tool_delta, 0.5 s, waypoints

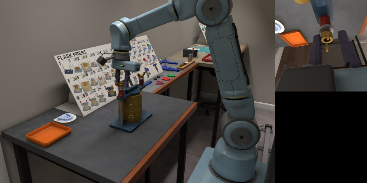R -72 286 856, -9 99 -15, 86 0 -51, 29. Camera 483, 0 35 94, 100 0 0

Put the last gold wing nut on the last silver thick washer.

R500497494501503500537
